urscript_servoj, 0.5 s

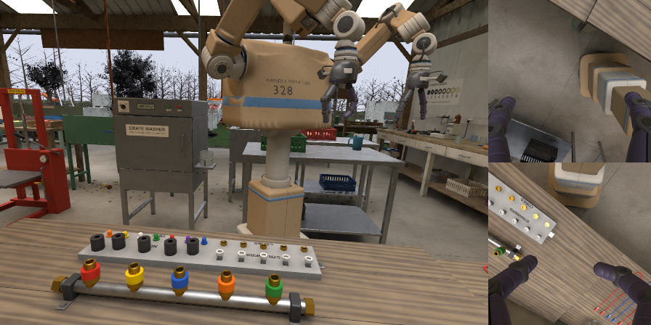R joints 143 -10 -125 99 -36 45 110, 324 -22 1249, -1 0 -100, -8 100 0, 65, tips 0 -47 146, 0 34 136. L joints -16 144 19 126 -51 36 -113, 303 361 1260, 0 0 -100, 0 -100 0, 126, tips 0 75 146, 0 -74 147. Torso joints 702. Base. Camera 848 -580 1275, -87 44 -23, 44 90 4
servoj([2.4887, -0.1756, -2.1787, 1.7235, -0.6266, 0.7814, 1.9227]) # right
rq_move(124) # right
set_thumb([0.000, -0.047, 0.146]) # right
set_index([0.000, 0.034, 0.136]) # right
servoj([-0.2773, 2.5081, 0.3369, 2.1972, -0.8853, 0.6252, -1.9800]) # left
rq_move(0) # left
set_thumb([0.000, 0.075, 0.146]) # left
set_index([0.000, -0.074, 0.147]) # left
set_torso([0.702])
set_base([0.000, 0.000, 0.0000])

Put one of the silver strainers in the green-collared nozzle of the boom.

servoj([2.1745, -0.0999, -2.2311, 1.7638, -0.7551, 0.4615, 1.7238]) # right
rq_move(184) # right
set_thumb([0.000, -0.028, 0.130]) # right
set_index([0.000, 0.023, 0.131]) # right
servoj([-0.2754, 2.5085, 0.3369, 2.1977, -0.8864, 0.6270, -1.9803]) # left
set_base([0.000, 0.000, 0.0001])
